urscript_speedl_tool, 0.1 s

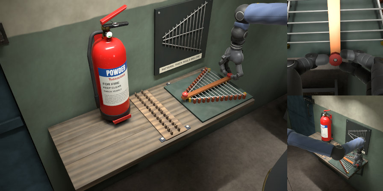R 465 868 1226, 0 100 0, -43 0 90, 21, tips 0 -23 159, 15 19 159, -15 20 159. Base. Camera 925, -1 63 77, 100 2 0

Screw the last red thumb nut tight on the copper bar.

speedl(in_tool([-0.001, 0.000, -0.004, 0.00, -0.01, 1.81]), a=5)
rq_move(246)
set_thumb([0.000, -0.018, 0.005])
set_index([0.000, 0.015, 0.008])
set_middle([0.000, 0.000, 0.000])
set_base([0.000, 0.000, 0.00])
